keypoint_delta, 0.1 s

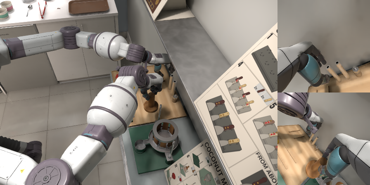R 76 795 674, 5 100 2, 79 -6 61, 15, tips 21 32 153, 23 81 155, 9 55 79. L 173 861 898, 30 94 14, -88 33 -33, 38, tips 22 -27 153, 30 -85 155, 6 -85 154. Base. Camera 1027, 1 76 65, 100 -2 0

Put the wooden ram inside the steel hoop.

R481467449507499508484502488t502515497i502487496m500500499 L510506498517496507502495510t500498499i500502499m500501499 B500500500
